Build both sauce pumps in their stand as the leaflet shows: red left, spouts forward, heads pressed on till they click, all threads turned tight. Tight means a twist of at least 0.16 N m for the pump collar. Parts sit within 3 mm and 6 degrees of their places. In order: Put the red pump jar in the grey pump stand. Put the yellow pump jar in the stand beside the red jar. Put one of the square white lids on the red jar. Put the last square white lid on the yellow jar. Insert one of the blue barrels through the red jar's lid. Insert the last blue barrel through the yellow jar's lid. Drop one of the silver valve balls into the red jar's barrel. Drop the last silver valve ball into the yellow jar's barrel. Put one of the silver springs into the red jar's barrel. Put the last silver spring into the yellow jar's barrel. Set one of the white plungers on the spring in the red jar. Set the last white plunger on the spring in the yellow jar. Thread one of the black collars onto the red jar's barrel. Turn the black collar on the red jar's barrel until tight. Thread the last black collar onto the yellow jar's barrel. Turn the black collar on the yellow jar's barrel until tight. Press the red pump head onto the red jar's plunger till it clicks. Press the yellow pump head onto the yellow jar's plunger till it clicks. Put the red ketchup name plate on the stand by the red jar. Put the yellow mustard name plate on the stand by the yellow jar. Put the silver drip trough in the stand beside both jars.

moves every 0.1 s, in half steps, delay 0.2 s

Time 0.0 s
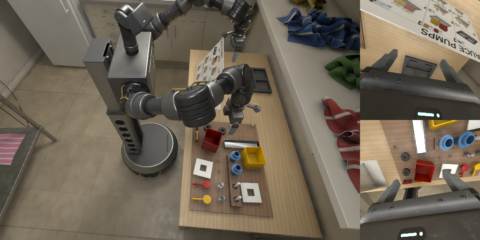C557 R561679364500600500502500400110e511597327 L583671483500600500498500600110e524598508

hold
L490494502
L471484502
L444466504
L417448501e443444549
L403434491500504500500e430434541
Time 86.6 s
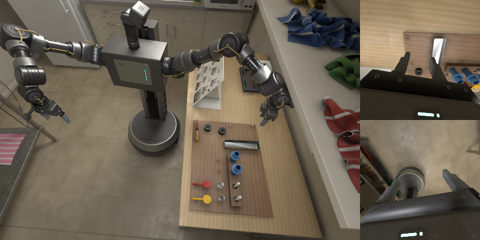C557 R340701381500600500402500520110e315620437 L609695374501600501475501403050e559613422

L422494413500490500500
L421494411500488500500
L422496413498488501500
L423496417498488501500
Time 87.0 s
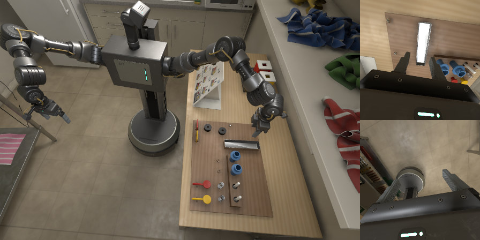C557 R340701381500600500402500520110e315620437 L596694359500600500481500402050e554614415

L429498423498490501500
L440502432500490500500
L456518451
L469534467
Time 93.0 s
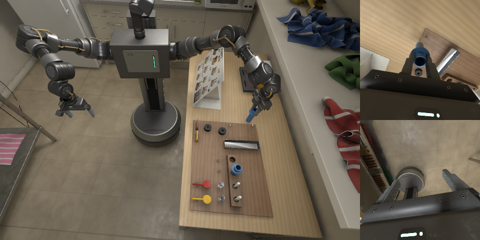C557 R370701388500600500400500498110e332620437 L609699397500600500515500401030e565621452

L500498498
L500490502
L505470508
L509454513
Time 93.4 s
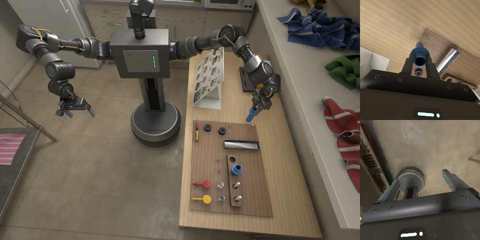C557 R370701388500600500400500498110e332620437 L609699397500600500515500401030e565620452

L513454521500494500500
L520468531500488500500
L535478550500478500500
L551484573502470500500
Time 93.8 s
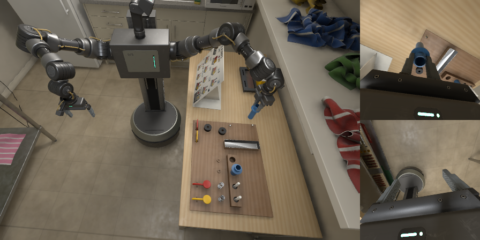C557 R369701388500600500400500498110e332620437 L610692400500600500517500402030e563617454

L562484590502464500500
L562484596502464500500
L562484600500464500500
L561484602500464500500
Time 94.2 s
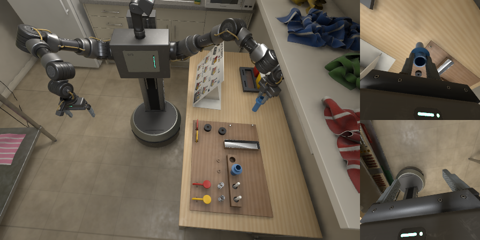C557 R370701388500600500400500498110e332620437 L619689411500600500534500406030e567616460

L559486602502462498500
L557486605502462498500
L553484605502462500500
L549484607500462500500
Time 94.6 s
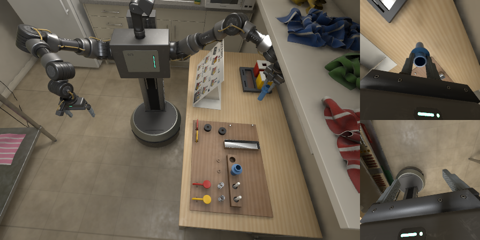C557 R370701388500600500400500498110e332620437 L632685433500600500559500419030e573615473

L547484607502462500500
L547484609502462500500
L543484609502464500500
L541484612500462500500
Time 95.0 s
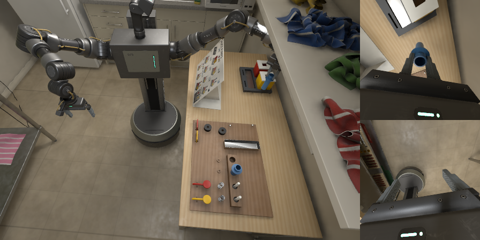C557 R370701388500600500400500498110e332620437 L642682454500600500577500436030e577616481

L537484612500464500500
L535484612500462500500
L531484612502464498500
L529486612502464498500
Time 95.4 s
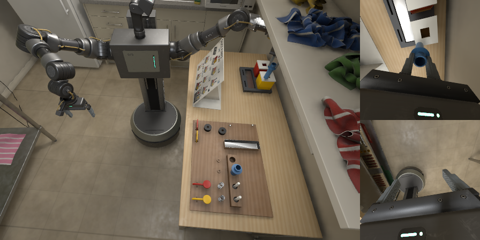C557 R370701388500600500400500498110e332620437 L649680473499600499589500455030e580618486

L527484611502464498500
L523486603500466500500
L517492579500472500500
L512500555500478500500
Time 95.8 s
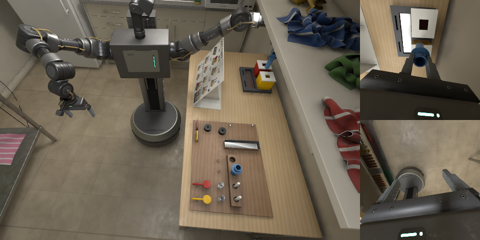C557 R370701388500600500400500498110e332620437 L655677494501600500598499478030e584622493

L508514536
L506528526502494500500
L503534514
L500530506
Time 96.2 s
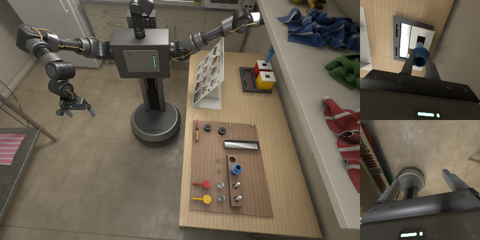C557 R370701388500600500400500498110e332620437 L657678508501600499600499493030e587626498

L498522500
L498514500
hold
L500504500
